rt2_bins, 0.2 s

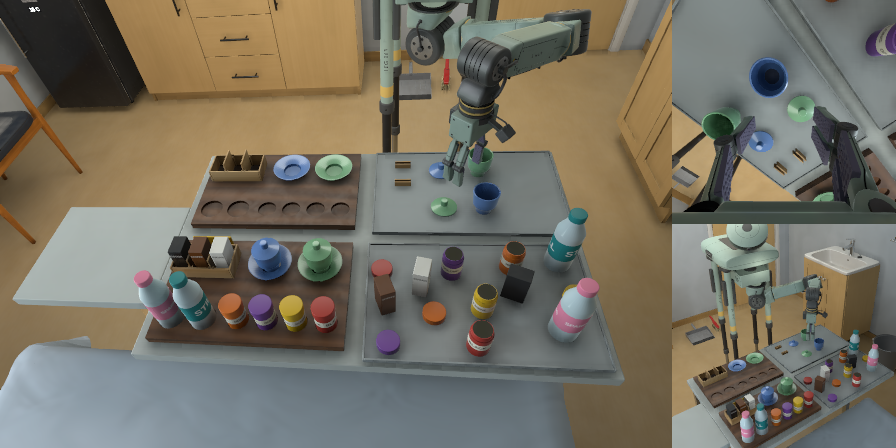R 695 96 127, 0 -1 -100, 80 -61 0, 72. Base. Camera 1445 16 804, -63 -19 -76, -18 98 -10

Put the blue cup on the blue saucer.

0 135 155 127 128 128 128 102 128 128 128
